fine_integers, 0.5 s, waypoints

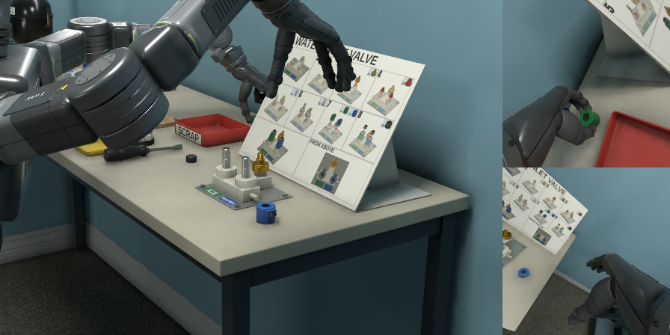R 541 -219 283, 0 0 -100, 92 38 0, 96, tips 15 -12 123, 21 106 124, 4 106 125, -13 107 122, -28 104 102. L 592 504 41, -1 0 -100, -96 27 1, 26, tips 15 -26 124, 24 -68 125, 6 -68 125, -10 -40 61, -21 -40 55. Camera 261 -1452 564, 15 94 -31, 99 -16 1
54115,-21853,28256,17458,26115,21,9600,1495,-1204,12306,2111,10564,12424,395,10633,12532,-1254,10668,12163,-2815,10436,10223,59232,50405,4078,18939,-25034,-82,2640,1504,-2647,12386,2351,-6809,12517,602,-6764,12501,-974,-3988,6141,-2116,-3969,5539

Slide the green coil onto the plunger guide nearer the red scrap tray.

54069,-21881,28265,17454,26125,41,9600,1492,-1201,12307,2112,10562,12425,393,10631,12533,-1256,10666,12164,-2816,10434,10224,55111,44835,14110,16253,-26880,-38,1182,1686,-4195,11954,2254,-6030,12328,593,-6057,12246,-973,-4036,5817,-2133,-4089,5244
